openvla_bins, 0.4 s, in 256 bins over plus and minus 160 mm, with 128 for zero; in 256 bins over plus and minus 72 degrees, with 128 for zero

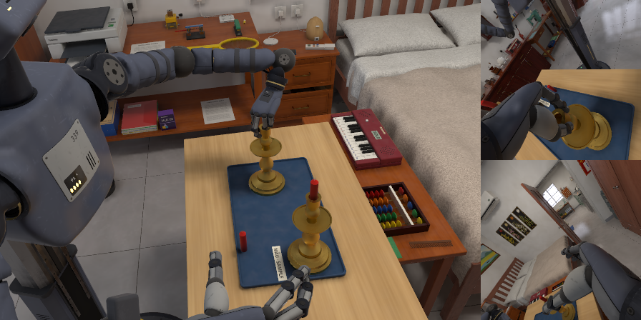R 23 140 529, 28 -48 83, 96 14 -24, 96, tips 15 -12 123, 21 106 124, 4 106 125, -13 107 122, -28 104 102. L 67 -98 1295, 6 76 64, 59 -55 60, 26, tips 19 -22 125, 24 -53 126, 6 -71 126, -10 -40 66, -21 -39 60. Camera 1005, -6 -76 -64

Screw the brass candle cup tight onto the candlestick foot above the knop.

128 128 128 128 128 128 255 128 128 128 128 128 128 128 128 128 128 128 128 128 128 128 127 128 129 128 128 128 0 131 102 118 125 139 122 127 141 124 128 128 125 129 128 125
